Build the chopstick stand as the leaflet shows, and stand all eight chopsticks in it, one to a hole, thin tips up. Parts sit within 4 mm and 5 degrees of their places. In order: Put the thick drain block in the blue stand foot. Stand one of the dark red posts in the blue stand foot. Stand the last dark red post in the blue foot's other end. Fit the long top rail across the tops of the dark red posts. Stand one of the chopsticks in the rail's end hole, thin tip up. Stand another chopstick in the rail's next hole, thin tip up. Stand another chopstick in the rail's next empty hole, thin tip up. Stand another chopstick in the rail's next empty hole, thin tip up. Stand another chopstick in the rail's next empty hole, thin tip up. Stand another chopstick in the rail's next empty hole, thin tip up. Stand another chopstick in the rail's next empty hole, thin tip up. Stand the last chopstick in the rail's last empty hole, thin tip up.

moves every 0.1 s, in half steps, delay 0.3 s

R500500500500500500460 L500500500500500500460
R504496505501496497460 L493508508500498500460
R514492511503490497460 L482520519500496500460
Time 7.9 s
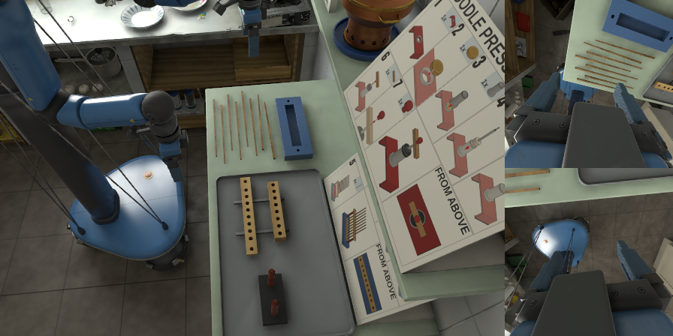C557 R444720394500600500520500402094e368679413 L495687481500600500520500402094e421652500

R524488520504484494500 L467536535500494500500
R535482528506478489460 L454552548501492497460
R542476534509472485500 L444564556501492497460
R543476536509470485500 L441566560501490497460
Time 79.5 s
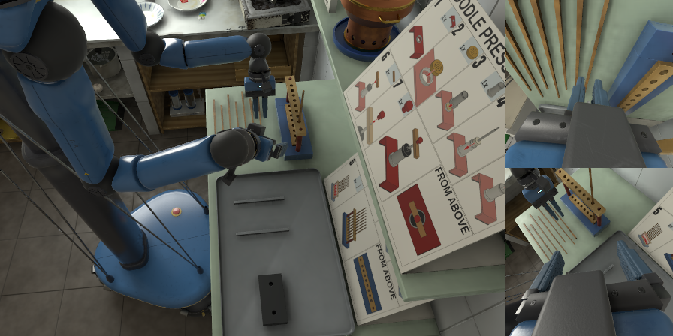C557 R506691392532570563590499456094e413679360 L503738455502594466600500506017e422677466

L501522508
L500512502
hold
hold
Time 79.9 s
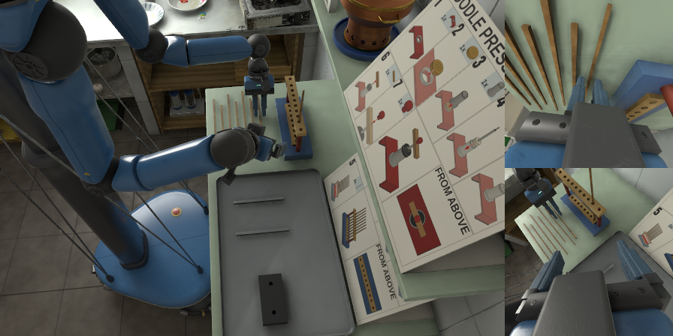C557 R506691392532570563590499456094e413679360 L502745463502594466600500506017e423676468

L500498500500500500483
hold
hold
hold
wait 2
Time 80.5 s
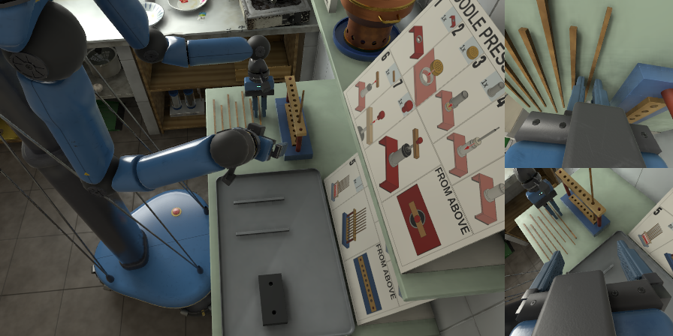C557 R506691392532570563590499456094e413679360 L502746463502594466600500506017e424676469

hold
hold
L500484498
L500466498502504498500
L498462498506512497500
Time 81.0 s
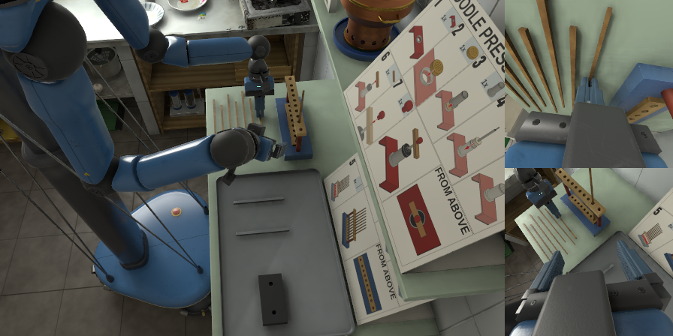C557 R506691392532570563590499456094e413679360 L502746463502594466600500506004e424676469

L499464496511518493500
L499468492515524492500
L499474492519528490500
L499476492520528488500
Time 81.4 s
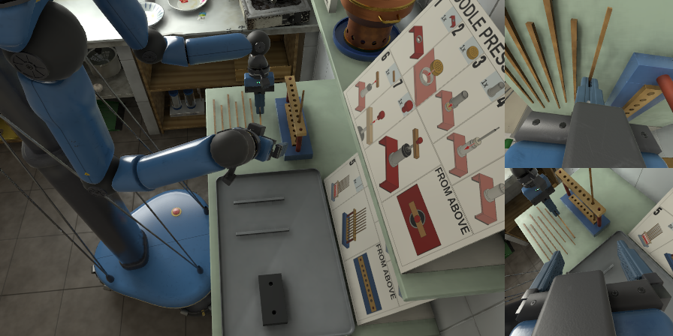C557 R506691392532570563590499456094e413679360 L502740463502595468600498502004e422677468

L499474492518528488500
L499474492517530490500
L499476492519530490500
L501476492520528488500
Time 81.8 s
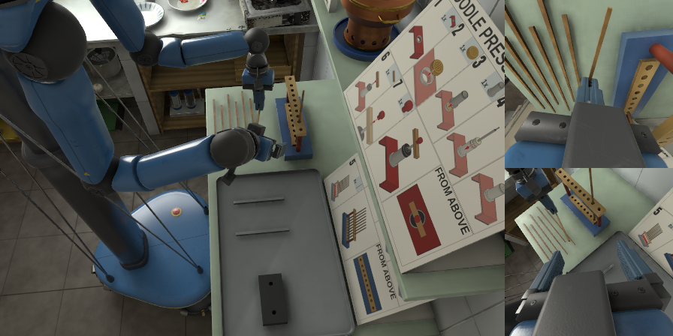C557 R506691392532570563590499456094e413679360 L502734461505598480598492481004e420678466

L501474492520528488500
L499474492519528490500
L499474492517528490500
L501474490518530488500
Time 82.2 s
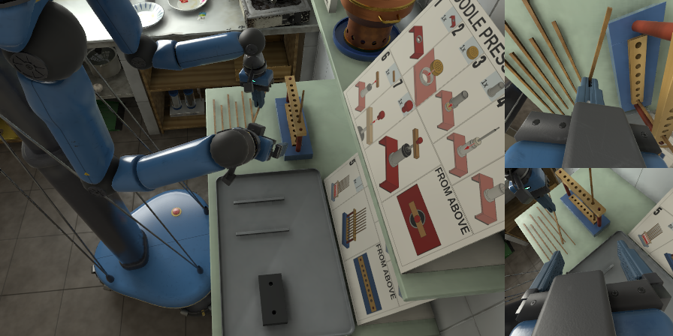C557 R506691392532570563590499456094e413679360 L502728459510599493590488459004e417678464

L503474490520530488500
L501474490519528490500
L501474490517528490500
L503472490518528488500
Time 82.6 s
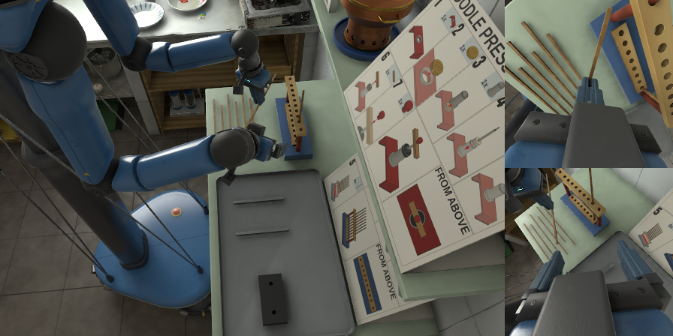C557 R506691392532570563590499456094e413679360 L502723457518598505577489438004e413679462

L503472490518528488500
L506472489516530486500
L508470487512530483500
L512468487508530483500
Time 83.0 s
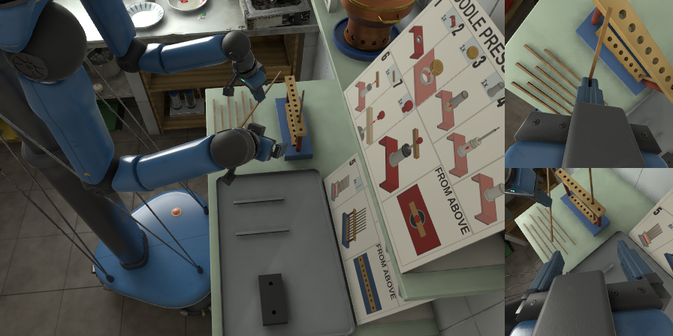C557 R506691392532570563590499456094e413679360 L503717455528595514561493421004e410679462

L516466486505530480500
L518466486503530478500
L520466484499528478500
L520466485497528477500
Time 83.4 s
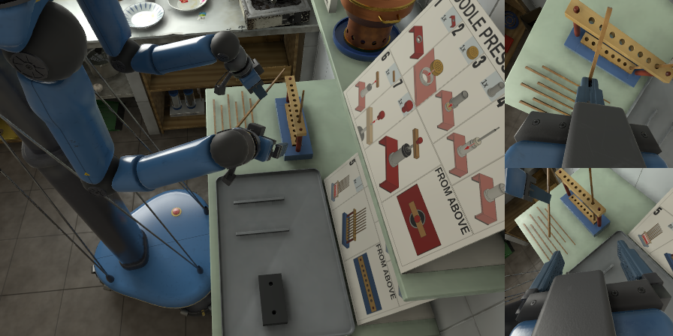C557 R506691392532570563590499456094e413679360 L505710452542589515541496409004e405680462

L520466485497530477500
L520464484499530478500
L518464484499528480500
L518464482497528479500
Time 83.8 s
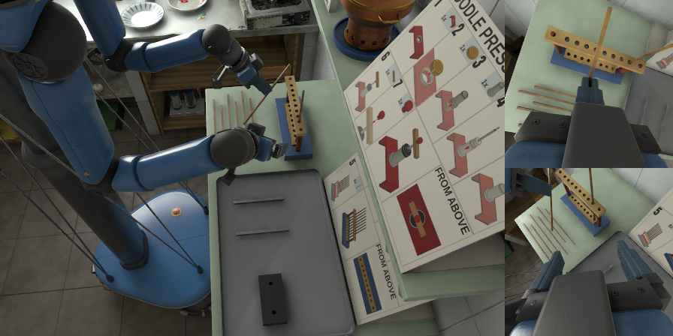C557 R506691392532570563590499456094e413679360 L509703449559581504518491402004e400680464

L518464484497528477500
L516464484497528477500
L516464482497530477500
L516464482497530477500
